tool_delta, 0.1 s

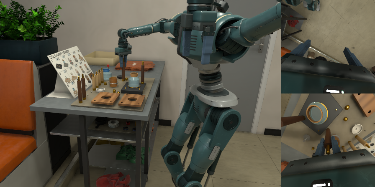R -112 358 1554, -1 100 1, -69 0 -72, 21. L 157 122 663, 0 100 0, 24 0 -97, 110. Base. Camera 534, 1 34 94, 100 -2 0

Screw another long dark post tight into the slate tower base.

R506461501500500470479 L500500500 B500500500
